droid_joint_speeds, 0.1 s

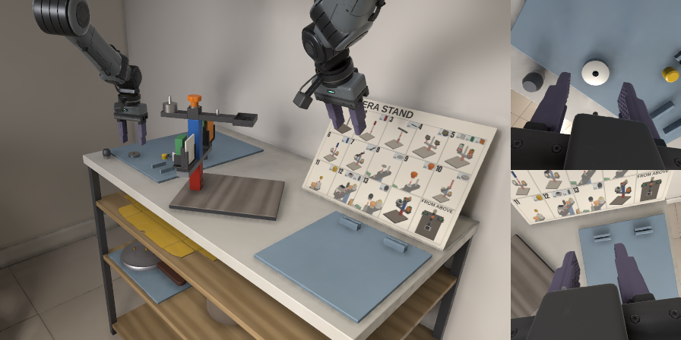R joints -11 65 -43 119 -2 -47 73, 350 -311 277, 53 0 -85, 0 -100 0, 43. L joints -12 -6 39 76 -7 -63 -2, 229 423 66, 0 0 -100, 51 -86 0, 58. Torso joints 761. Base. Camera -359 -756 511, 65 65 -39, 72 -69 4

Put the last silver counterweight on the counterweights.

[0.00, 0.00, 0.00, 0.00, -0.01, 0.00, 0.00, 0.55, 0.11, 0.11, -0.03, -0.39, 0.04, 0.24, -0.01, 0.39, -0.001, 0.000, 0.000, 0.00]
